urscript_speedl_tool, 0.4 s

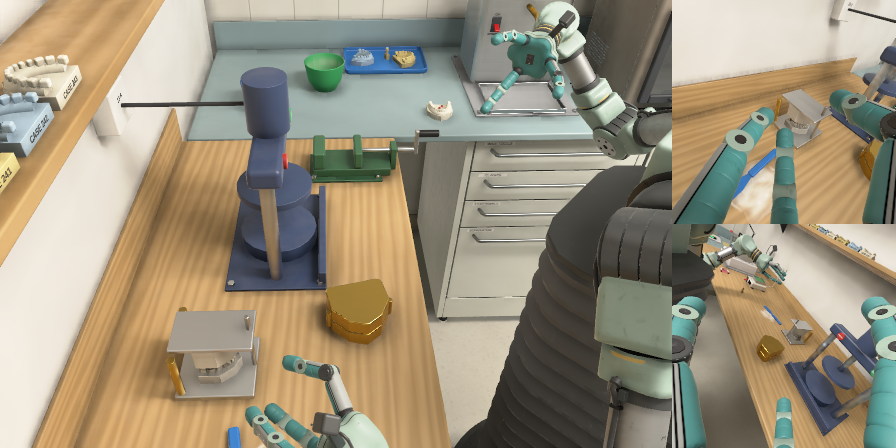R 319 463 923, -55 10 -83, -83 0 55, 142, tips 0 -82 147, 71 41 147, -71 41 147. L -74 568 329, -75 18 64, 39 -65 65, 44, tips 0 54 146, 13 -12 155, -16 -8 155. Camera 1677, 0 66 75, 100 1 0

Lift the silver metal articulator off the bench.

speedl(in_tool([0.000, 0.000, 0.000, 0.00, 0.00, 0.00]), a=5) # right
rq_move(0) # right
set_thumb([0.000, 0.000, 0.000]) # right
set_index([0.000, 0.000, 0.000]) # right
set_middle([0.000, 0.000, 0.000]) # right
speedl(in_tool([0.011, -0.055, 0.042, 0.19, -0.04, -0.71]), a=5) # left
rq_move(179) # left
set_thumb([0.000, 0.000, 0.000]) # left
set_index([0.000, 0.000, 0.000]) # left
set_middle([0.000, 0.000, 0.000]) # left
